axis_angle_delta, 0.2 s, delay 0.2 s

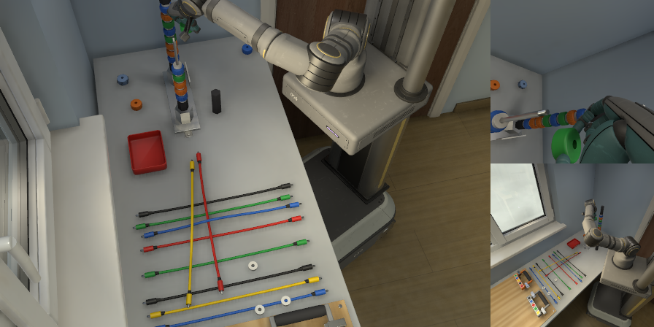R 351 -286 355, -34 -8 -94, 23 -97 0, 19, tips 14 17 91, 14 59 92, 6 38 53. Base. Camera 915 683 1344, -35 -45 -82, -79 61 0

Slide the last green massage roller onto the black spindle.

position: 3.7 -0.7 0.0; rotation: -0.09 -0.13 0.99 2.4; gripper: 0.3; thumb: 0.0 0.5 -0.2; index: 0.1 -0.7 -0.2; middle: 0.0 0.0 0.0
base: 0.0 0.0 0.0
